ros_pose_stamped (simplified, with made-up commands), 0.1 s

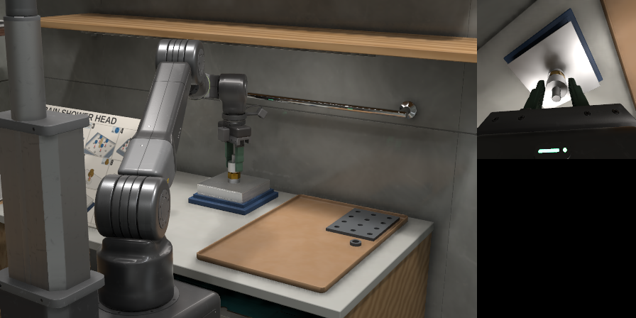R 746 226 105, 0 -1 -100, -44 -90 0, 41. Base. Camera -892 -849 677, 81 52 -27, 55 -84 1
pose: {position: {x: 0.7464, y: 0.2264, z: 0.1051}, orientation: {x: 0.974, y: -0.226, z: 0.002, w: 0.003}}
gripper: {position: 0.0414}
base: {forward: 0.0000, left: 0.0000, turn_left: 0.000}

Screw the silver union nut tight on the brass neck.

pose: {position: {x: 0.7463, y: 0.2264, z: 0.1051}, orientation: {x: 0.974, y: -0.226, z: 0.002, w: 0.003}}
gripper: {position: 0.0014}
